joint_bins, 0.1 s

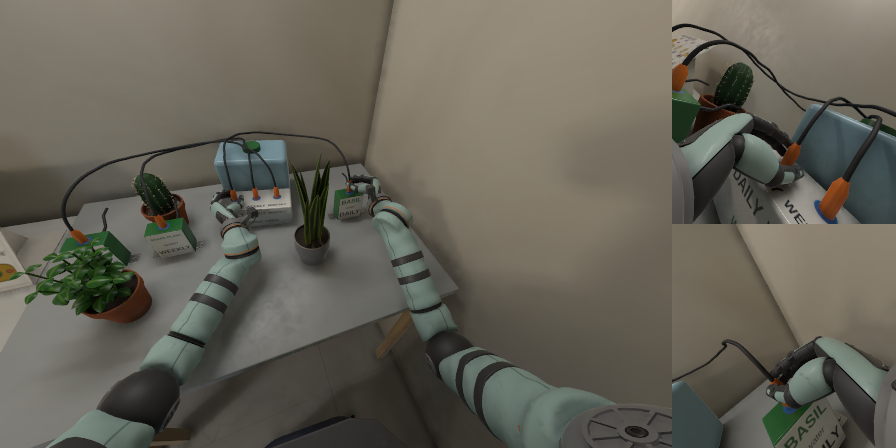R joints 36 15 5 95 14 -43 100, 700 -241 127, 77 59 -25, 62 -78 6, 7, tips 14 27 104, 21 46 106, 6 49 105. L joints 52 4 -20 62 -53 -53 171, 751 94 87, 92 -35 -16, -38 -90 -21, 22, tips 13 -22 105, 20 -57 105, 6 -57 105. Torso joints 163. Base. Head -16 34. Camera 199 -25 517, 65 -23 -73, -27 -96 6

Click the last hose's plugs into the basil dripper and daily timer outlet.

127 128 128 128 128 129 128 0 128 129 128 128 128 128 128 127 128 128 128 128 128 128 128 128 67 128 128 128 128 128 128 128 128 128 128 128 128 128 128 128
